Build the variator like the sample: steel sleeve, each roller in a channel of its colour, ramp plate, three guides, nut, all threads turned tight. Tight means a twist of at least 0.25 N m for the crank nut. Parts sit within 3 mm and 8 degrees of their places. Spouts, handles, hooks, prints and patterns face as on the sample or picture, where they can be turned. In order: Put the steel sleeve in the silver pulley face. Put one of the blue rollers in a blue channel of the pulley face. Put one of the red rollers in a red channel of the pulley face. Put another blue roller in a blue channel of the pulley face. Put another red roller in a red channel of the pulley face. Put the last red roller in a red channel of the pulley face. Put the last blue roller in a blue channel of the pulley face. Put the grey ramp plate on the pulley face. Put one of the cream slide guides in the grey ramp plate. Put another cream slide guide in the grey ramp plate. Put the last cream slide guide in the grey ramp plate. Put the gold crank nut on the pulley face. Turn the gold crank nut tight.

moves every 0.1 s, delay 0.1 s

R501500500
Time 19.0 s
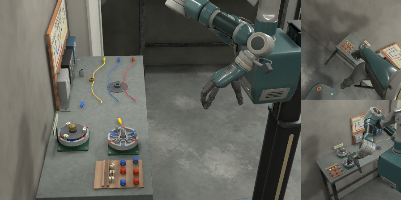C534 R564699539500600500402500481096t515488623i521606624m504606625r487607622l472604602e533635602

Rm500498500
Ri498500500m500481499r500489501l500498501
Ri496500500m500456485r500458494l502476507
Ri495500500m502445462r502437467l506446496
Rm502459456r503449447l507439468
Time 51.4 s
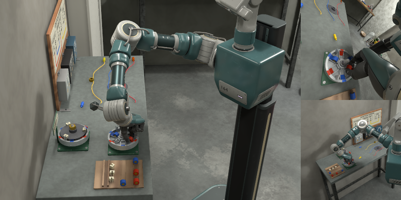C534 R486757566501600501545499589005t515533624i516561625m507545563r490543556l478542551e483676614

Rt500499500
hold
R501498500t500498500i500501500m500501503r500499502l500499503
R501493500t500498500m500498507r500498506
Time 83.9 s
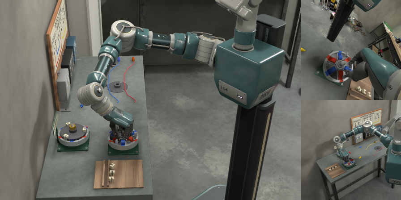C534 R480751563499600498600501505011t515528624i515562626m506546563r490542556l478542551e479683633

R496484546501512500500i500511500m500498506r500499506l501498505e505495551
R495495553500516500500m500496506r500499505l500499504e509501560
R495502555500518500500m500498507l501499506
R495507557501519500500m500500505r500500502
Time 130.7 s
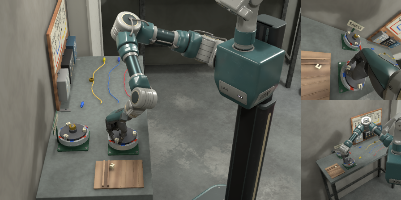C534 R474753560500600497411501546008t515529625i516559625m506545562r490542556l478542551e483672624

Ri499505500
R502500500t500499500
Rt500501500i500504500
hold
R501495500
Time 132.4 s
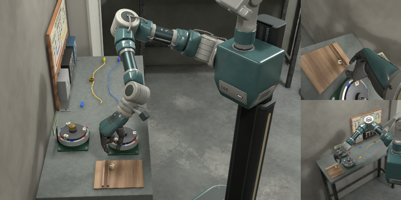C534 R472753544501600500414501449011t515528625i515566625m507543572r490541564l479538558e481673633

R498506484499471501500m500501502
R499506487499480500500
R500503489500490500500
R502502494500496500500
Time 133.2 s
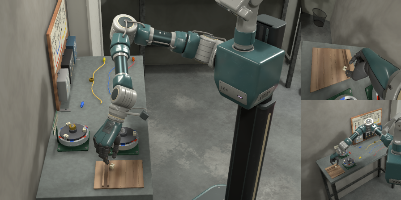C534 R471756536500600500445500417012t515528625i515566625m507543574r490541566l479539559e480679634

R503510501492490512500
R504514503492490511500
R504514502494493508500t500504500i500498500
R502511500t500506500i500496500
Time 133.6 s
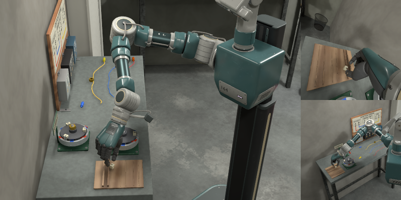C534 R471760536489599491455487412012t515528625i515566625m507543574r490541566l479539559e479683638

R501506499499499501500t500506500i500496500
Rt500506500i500496500
Rt500501500i500496500
Rt500504498i500497499
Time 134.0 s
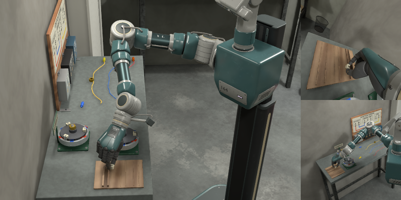C534 R471763536486598488458483411004t515533625i515562625m507543574r490541566l479539559e478687639

Rt501509497i501492498m500500498r500500498l500500498
R502499500t501514495i502489496m500500497r500500497
R502493500i502488496m500500497l501500497
R502485501500501501500t501513496i502488496m500500497r500500497
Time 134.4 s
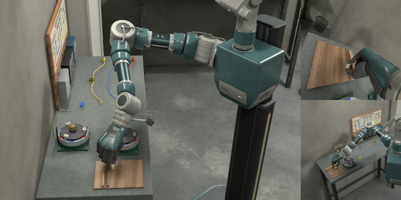C534 R471763536486598488458483411003t515535624i515561625m507544573r490541564l478539558e478687639

R502474507500504500500m500500497r500500497l501501498
R502465514501507499500m500500497l501501498
R503466526502512499500m500500497r500500497l500500498
R503472538503516499500m500500497l500500498e507485529
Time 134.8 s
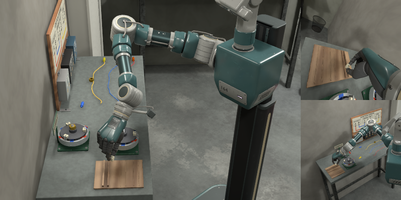C534 R471753539486598489453483413002t515535624i516561625m507544569r490541561l479540555e479682643

R503480547503518498500e508491535
R504486552503518497500m500500497r500501497l500501498e510495538
R504491553504518497500e510502539
R503494551503518497500e511507537
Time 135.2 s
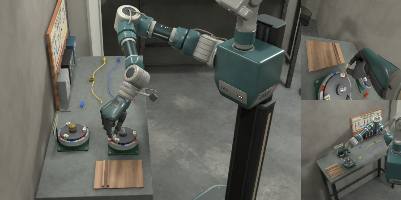C534 R472744559487599496432488427002t515535624i516561625m507544566r490541558l479540553e483677658

R503503542503515498500m500501498r499501499l500501499e508513531
R503510531502510498500e506518523
R502513517502505499500e502516513
R501511506501502500500
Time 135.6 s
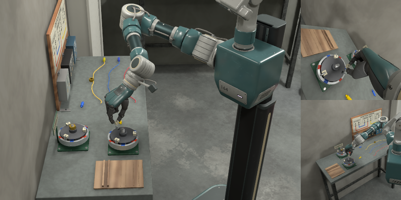C534 R473745578490600501418493444003t515535624i516561625m507545563r490542556l478542551e487684672

R501507500
hold
hold
hold
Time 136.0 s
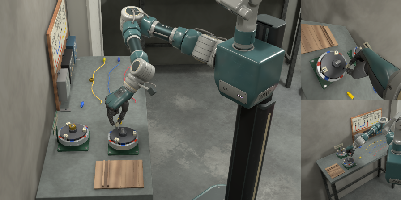C534 R473748578490599502417493444003t515535624i516561625m507545563r490542556l478542551e486685672

R503501501503505502500
R504504502505508503500
R503505500505505503500
R502505500503502502500
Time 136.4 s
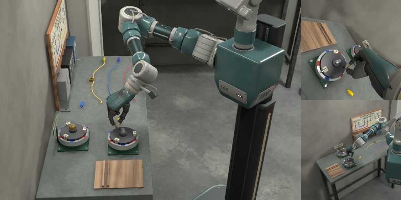C534 R474749579488599508414493450003t515535624i516561625m507545563r490542556l478542551e485683668

R502503501502501501500
hold
hold
R503501499504490504500
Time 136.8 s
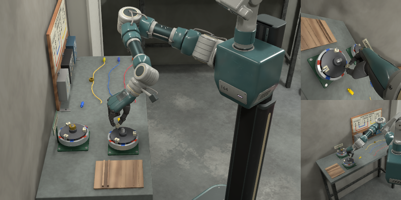C534 R474750579487599510413493451003t515535624i516561625m507545563r490542556l478542551e484683665

R504503498508482507500
R504504499506487505500
R502503499502497502500
R501502499500508501500
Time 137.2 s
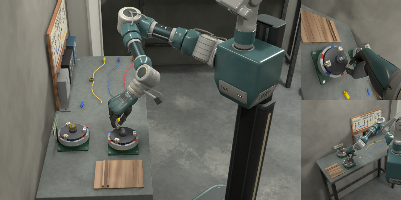C534 R474751579478596515423492436003t515536624i515561625m507545563r490542556l478542551e484683665

R501500499499516500500
R500498500495513497500
R499496502492506494500t501512497i502487496r500501499
R500496503494501495500
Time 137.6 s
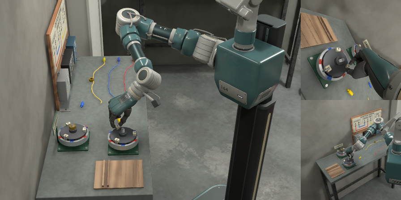C534 R474752579483598513414492450003t515535624i516561625m507545563r490542556l478542551e482683661

hold
R501498499
R501499499500500501500
hold
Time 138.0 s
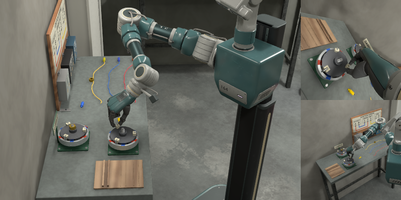C534 R474751579487599510413493450003t515535625i516561625m507545563r490543556l478542551e484684665

hold
R500500500504501497500e500493495
R499500499507501494500
R499501498506500496500
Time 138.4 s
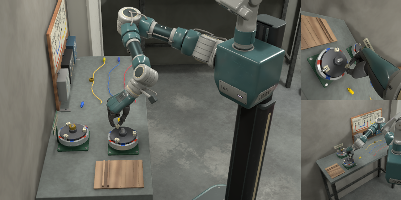C534 R474751580489598514413497451003t515535625i516561625m507545563r490543556l478542551e483683664

R500504499502500499500
R501506502494500499500
R501505504488500498500
R501502503490500499500
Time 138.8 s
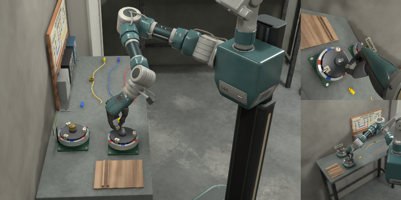C534 R474753579493599511413499451003t515535625i516560625m507545563r490543556l478542551e483683664

hold
hold
hold
hold
